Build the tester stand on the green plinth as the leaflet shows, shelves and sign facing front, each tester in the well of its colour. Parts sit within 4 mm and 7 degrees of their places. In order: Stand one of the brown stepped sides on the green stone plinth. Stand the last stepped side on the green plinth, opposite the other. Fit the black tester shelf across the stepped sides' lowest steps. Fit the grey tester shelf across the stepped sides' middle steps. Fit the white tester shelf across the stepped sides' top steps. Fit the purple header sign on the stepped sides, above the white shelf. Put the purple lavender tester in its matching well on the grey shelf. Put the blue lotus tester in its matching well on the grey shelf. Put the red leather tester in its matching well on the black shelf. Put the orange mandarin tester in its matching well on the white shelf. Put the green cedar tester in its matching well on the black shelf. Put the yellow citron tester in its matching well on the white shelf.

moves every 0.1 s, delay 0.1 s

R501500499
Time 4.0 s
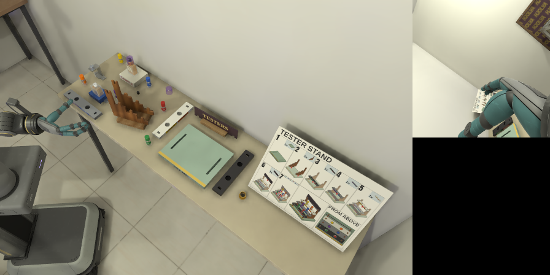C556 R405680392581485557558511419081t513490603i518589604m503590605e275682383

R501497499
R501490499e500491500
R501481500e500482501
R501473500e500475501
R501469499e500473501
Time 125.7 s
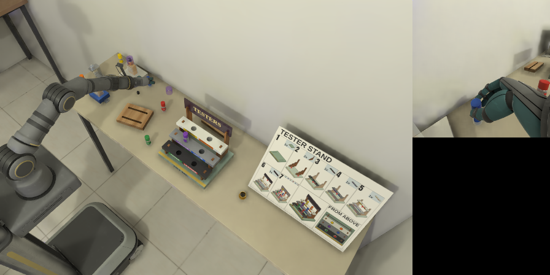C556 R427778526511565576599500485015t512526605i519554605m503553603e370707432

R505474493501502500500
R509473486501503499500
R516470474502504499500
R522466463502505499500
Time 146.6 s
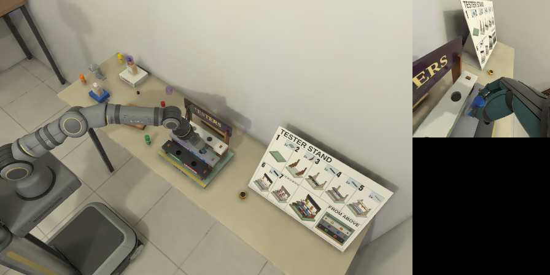C556 R495756416509590542569525432013t512527605i519555604m503550600e392704405

R499498501486498491500
R499498502486498491500
R499498502487499491500
R499498501489499492500
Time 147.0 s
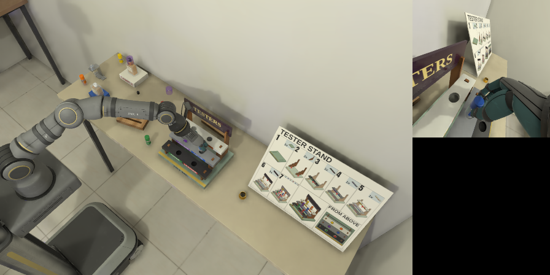C556 R495756416518594528572506431013t512527605i519555604m503550600e388702412

hold
R500499500
R500499500499500499500
hold
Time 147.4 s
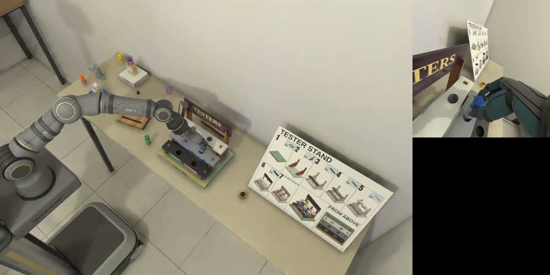C556 R495755416522595522573499432013t512527605i519555604m503550600e386702415

R500500500
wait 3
R500500500
R501502499501500503500
R502504498502500505500
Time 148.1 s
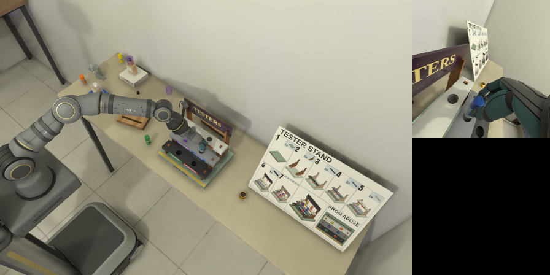C556 R495756416522595522573499432013t512527605i519555604m503550600e386703414

R502506498502500505500
R501507499
R500507500
R499507500
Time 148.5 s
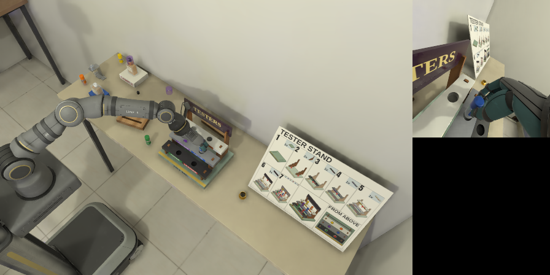C556 R495758415518596524573504432013t512527605i519555604m503550600e389704413

R500507500
R500507500
R500507500
R500507500
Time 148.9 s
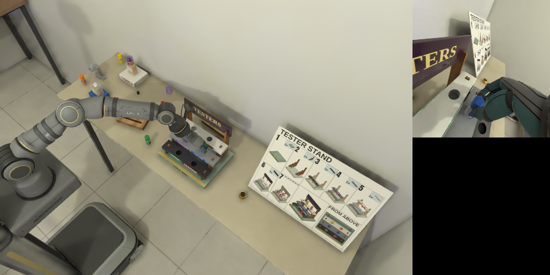C556 R495761415518596524573504432013t512527605i519555604m503550600e389705413

R500505500
hold
hold
R500502500t501506499i500496499
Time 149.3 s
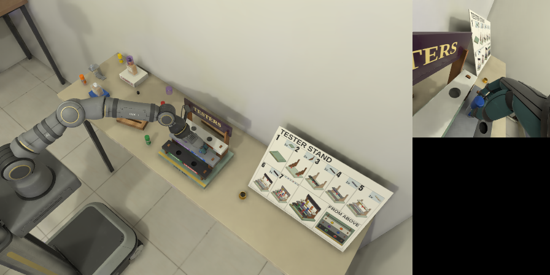C556 R495761415518595524573504432014t512526606i519556605m503550600e389705413

Rt500501500i500499500
Rt500499500i500501500m500501500
Rt500499500i500502500m500502500
Rt500498500i500502500m500503501
Rt500497500i500503500m500504501
Rt500491499i500507500m500511503
Rt501489499i499508501m500518505
Rt501492499i499505501m500521506
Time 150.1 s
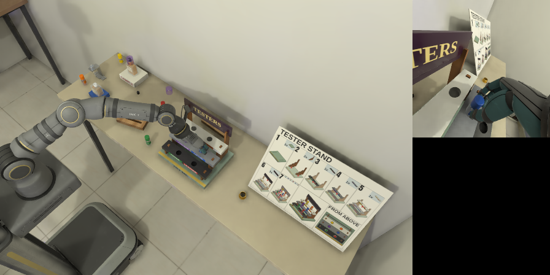C556 R495762415518596524573504432025t512521605i519561605m503555601e389705413

Rt501496499i499501500m500508503
Ri499498500m500499501
Rm500494500
Rt500501500m500494500
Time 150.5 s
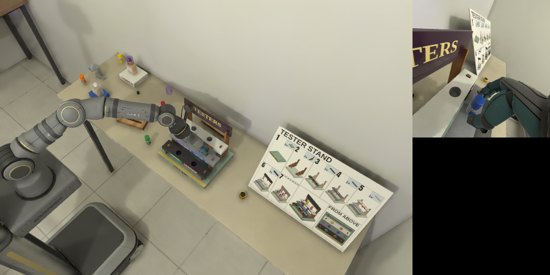C556 R495762415518596524573504432037t513515604i518564605m503567605e389705413

Ri500499500
Rm500498500
hold
Rt500499500i500501500m500501500
R499495499
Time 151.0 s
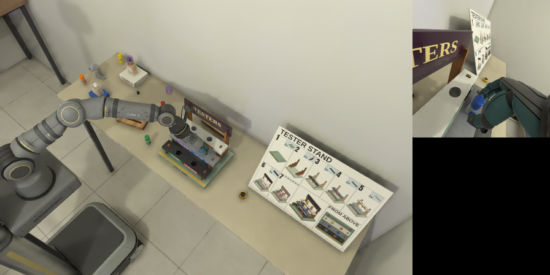C556 R495762415518596524573504432034t513516604i518563605m503563605e389705413

R498488497
R497480496
R496474495
R493470500502498498500
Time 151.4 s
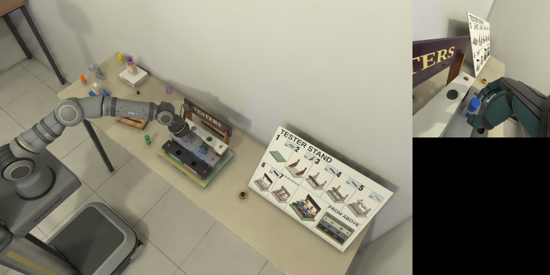C556 R494755414518595524573504432036t513515604i518564605m503563605e388702413

R490469507504495496500
R482470519507490493500
R474474530508487491500
R466481540509485489500
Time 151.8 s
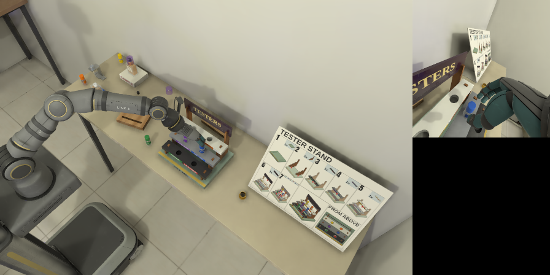C556 R490746419522592532579503439036t513515604i518564605m503563605e380692413

R460489547510484488500
R457499550511484489500
R455507551511484491500
R455515551510485493500
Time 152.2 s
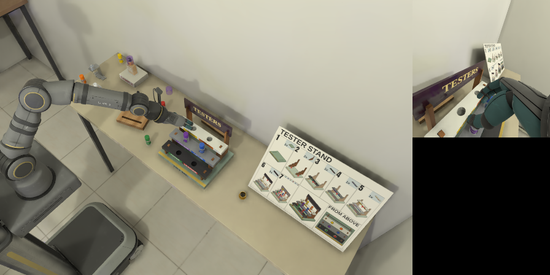C556 R476744436526584547589498455036t513515604i518564605m503563605e367680410

R456520551510486495500
R458525551510487496500
R460528551511488497500
R462531552511489499500
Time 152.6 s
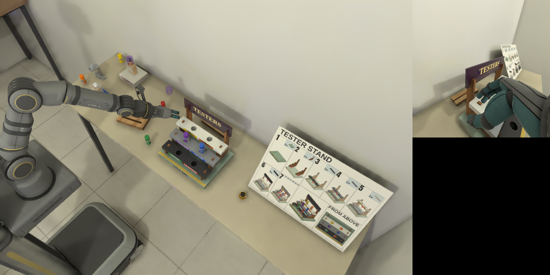C556 R459754456522576562595497470036t513515604i518564605m503563605e365676405

R465534552511490500500
R470534550510491500500
R477533545510492500500
R485528536508493500500
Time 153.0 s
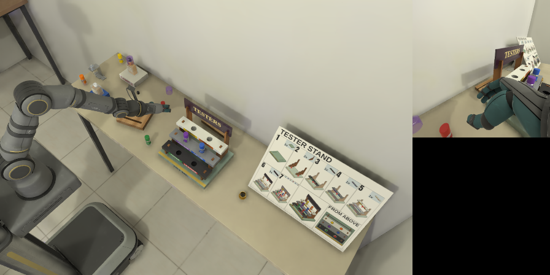C556 R450763471516569571598499479036t513515604i518564605m503563605e372680406

R492523526507494500500
R496514516
R499508508
R500502503501499500500
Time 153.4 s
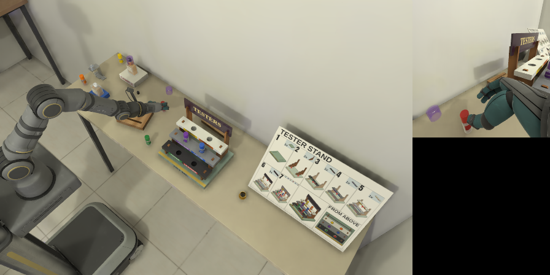C556 R448769478512564575599501484036t513515604i518564605m503563605e377685407

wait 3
R500500500
hold
hold
R501506504
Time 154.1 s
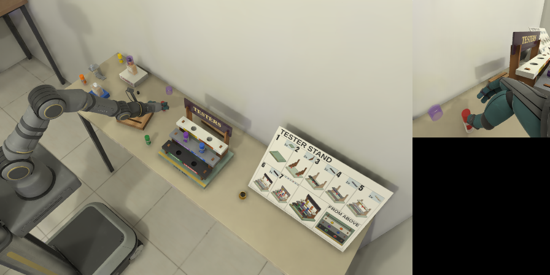C556 R448770478512564576599501484036t513515604i518564605m503563605e377685407

R502512509
R503519514500500499500
R503522517
R502522517
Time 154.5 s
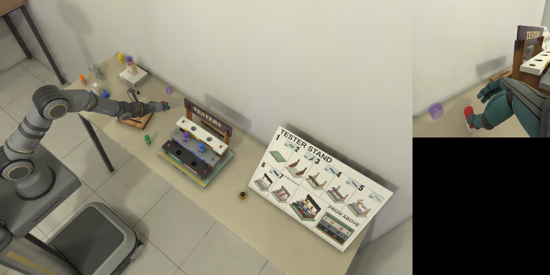C556 R449775482512564576599500484036t513515604i518564605m503563605e379690411

R502520515
R501513510500499500500
hold
hold
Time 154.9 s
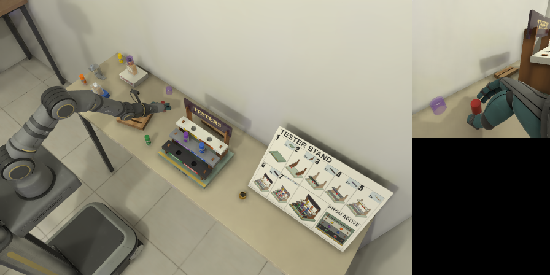C556 R449780486512564576599500485036t513515604i518564605m503563605e381695414

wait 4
Rt501507501i501497501m500497501
Rt500508500i501493499m500493498
Rt500509500i501493499m500493498
Rt501510499i500493499m500493498
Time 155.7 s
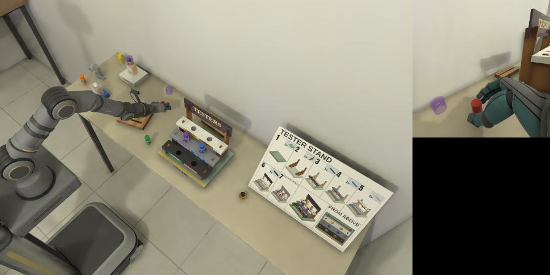C556 R449780486511564576599500485026t513521605i519559605m503559605e381695414

Rt501509499i500494499m500494499
Rt501509499i500494499m500494499
Rt501511498i500493498m500494498
Ri500493498m500494497
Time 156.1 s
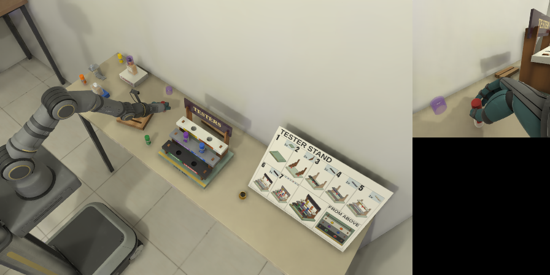C556 R449780486511564576599500485016t513526605i519555605m503554604e381695414

Rt500511497
Rt499512497
Rt498512497
hold
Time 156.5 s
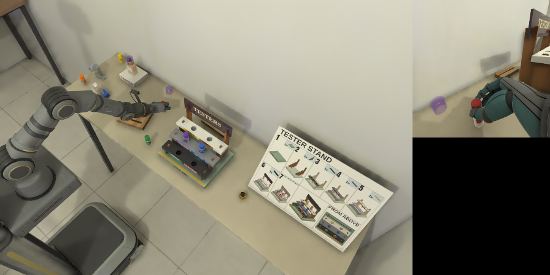C556 R449780486511564576599500485015t513526605i519554605m503553603e381695414

hold
R501495500
R501489500
R501482500
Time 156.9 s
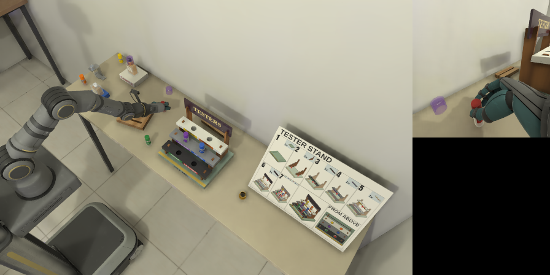C556 R449779486511564576599500485015t512526605i519554604m503554603e381694414

R500477499500501500500
R499474494500503499500
R499472487499506499500
R498468475498509498500
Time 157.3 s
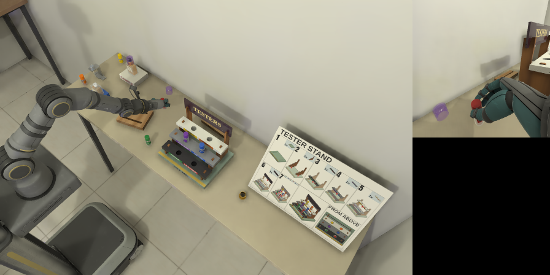C556 R449772485513564575599499483015t511526605i519554604m503554603e376688413

R498464463497511497500
R499463450497513496500
R501464442496514496500
R504468435497515496500
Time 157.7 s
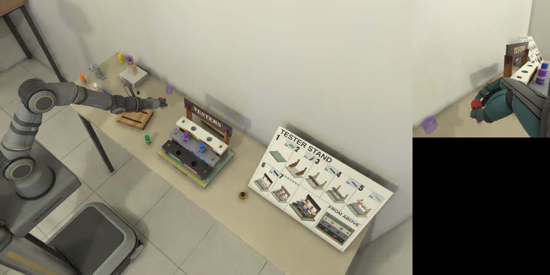C556 R449760473525566571596495471015t511526605i519554604m503554603e366678408

R507472432497514497500
R511479430498514498500
R516484429499513498500
R522491430500512499500
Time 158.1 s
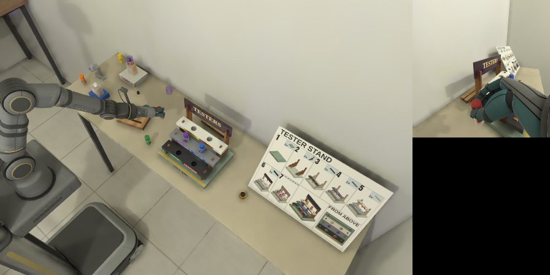C556 R452751450538567564589491456015t511526605i519554604m503554603e360671399

R528496431501510500500
R535502434502509501500
R541508437503508502500
R547513443503507503500
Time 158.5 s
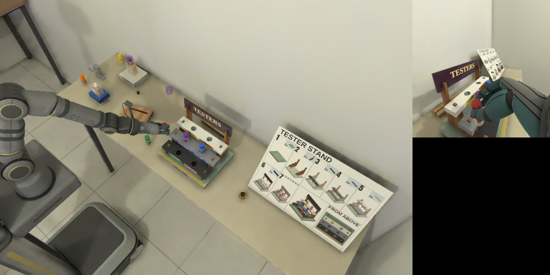C556 R462750427546566560584492446015t511526605i519554604m503554603e364671393

R551517448504506504500
R551520457504505504500
R547521465504504504500
R537520477503503503500
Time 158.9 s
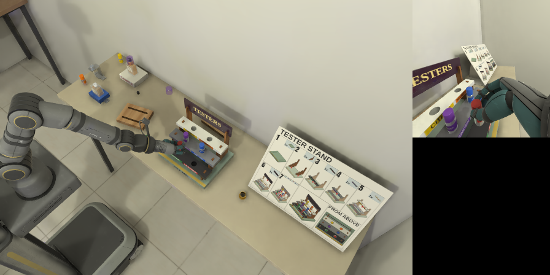C556 R479756410547565560580498440015t511526605i519554604m503554603e377678387

R527517486502503502500
R515511493
hold
R502501500
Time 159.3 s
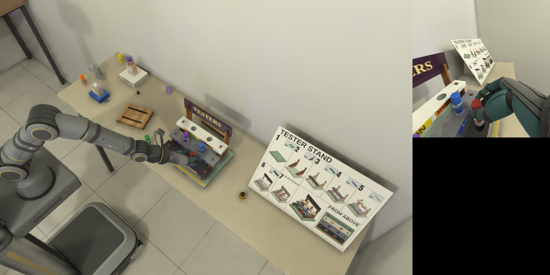C556 R487761405547565560578501438015t511526605i519554604m503554603e383683385

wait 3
R500500500
hold
hold
R500501501500500501500
R500503501501500503500
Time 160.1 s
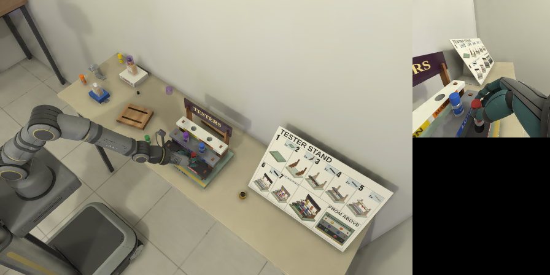C556 R488761405547565560578501437015t511526605i519554604m503554603e384683386

R501505502502500505500
R501506501502500505500
R501507501
R500507501
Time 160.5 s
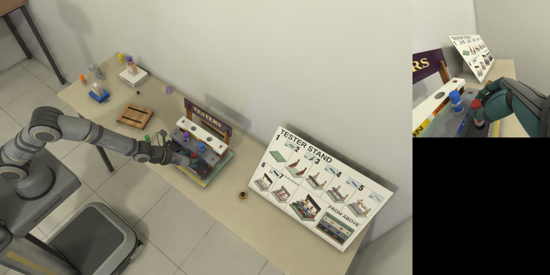C556 R488763405544566561578506438015t511526605i519554604m503554603e385684384

R500507500
R500507500
R500507500
R500507500
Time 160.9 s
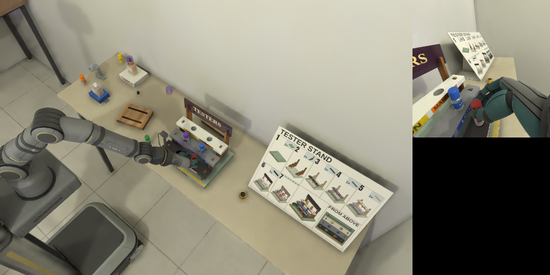C556 R488766406543566561578507438015t511526605i519554604m503554603e386685384

R500507500
R500506500
hold
hold
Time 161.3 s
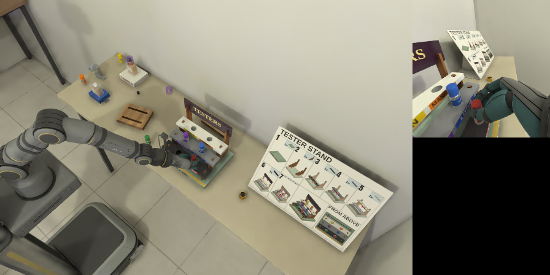C556 R488768405544566561578506438015t512526605i519554604m503554603e387686385

hold
Rt500507499i500497499m500497499
Rt500501500i500499500m500499500
Rt500499500i500501500m500501500
Rt500499499i500502500m500502500
Rt500498499i500502500m500503500
Rt500497500i500503500m500503500
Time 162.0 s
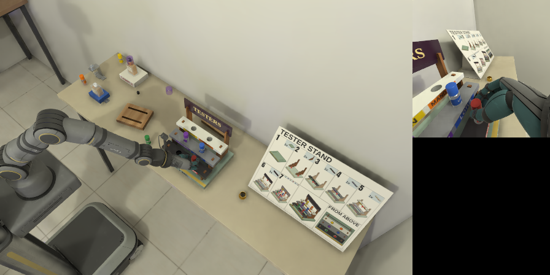C556 R488768405544566561578507438018t512524605i520556605m503555603e387687385

Rt500489499i500508500m500509501
Rt500491500i499508501m500508502
Rt501494500i498505501
Rt501498499i498500500m500501501
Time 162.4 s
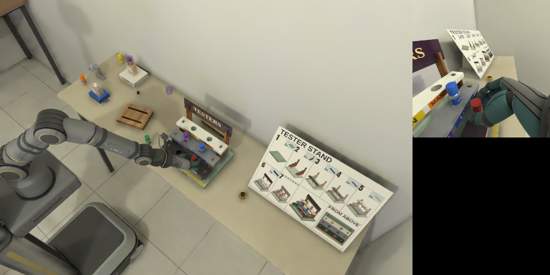C556 R488768406544566561578507438034t512516605i519563605m503563604e387687385

hold
Rt500501500i500499500
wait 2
R498494497t500499500i500501500m501501500
R495488493
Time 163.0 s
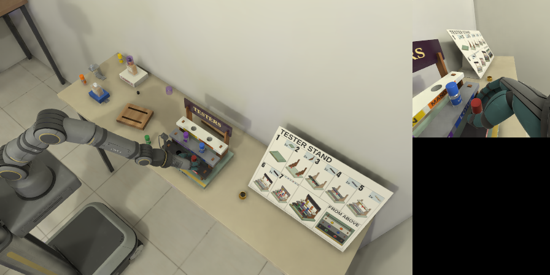C556 R488768405544566561578507438034t513516605i518563605m503563605e387686384

R492482489
R489479488
R484481494499499500500
R478484503498499499500
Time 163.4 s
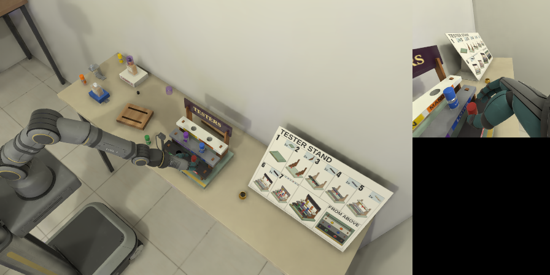C556 R485763402544566561578507437036t513515605i518563605m504564605e382681381

R467488516497498498500
R457489525496499496500
R448490533496499496500
R444491538496499496500
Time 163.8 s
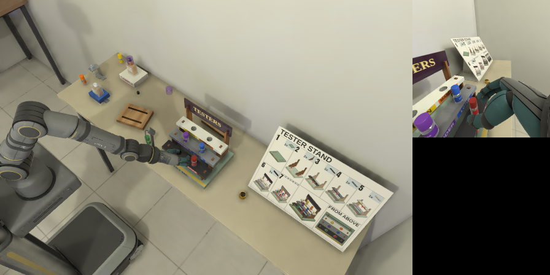C556 R473758407545567560579502439036t513515605i518563605m504564605e372674388

R443492540496499496500
R443493541496499496500
R443494542497499497500
R443495542497499498500
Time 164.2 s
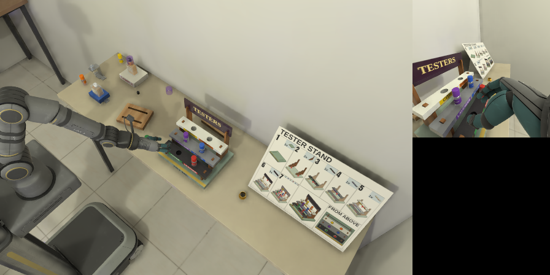C556 R454755420548567557580495440036t513515605i518563605m504564605e358669392

R442496544497499498500
R440496545497499498500
R439497546497498499500
R439497547498498499500
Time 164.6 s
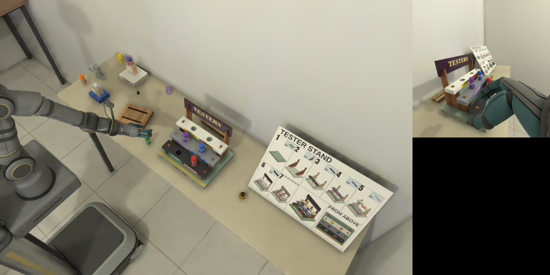C556 R434754435549567556580491441036t513515605i518563605m504564605e349667392

R440497547498498500500
R440498547498498500500
R440498548499498501500
R440498548499497501500
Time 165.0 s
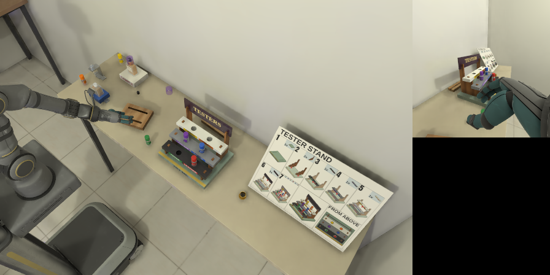C556 R413753451548568555581488443036t513515605i518563605m504564605e345667394

R440499548
R440499548500497501500
R440500549500496502500
R440501549500496503500
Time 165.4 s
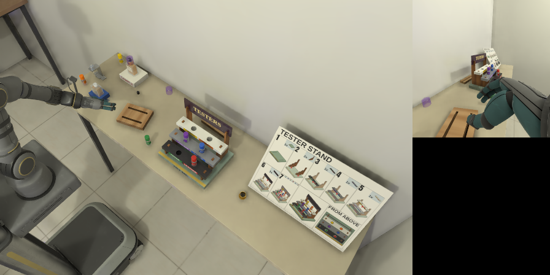C556 R393752467546569556583489446036t513515605i518563605m504564605e343669401

R441501549500496503500
R442502549501496503500
R443504549501495503500
R444505550502495504500
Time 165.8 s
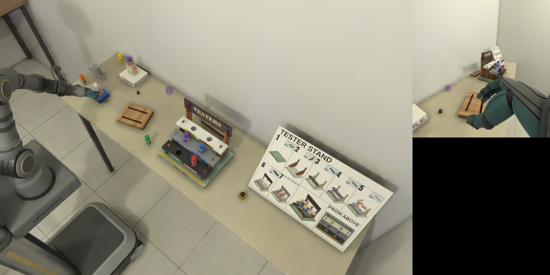C556 R372753484542570558586491449036t513515605i518563605m504564605e340673412

R444507550502495504500
R446509551502495504500
R448514552502495504500
R453519553502495504500
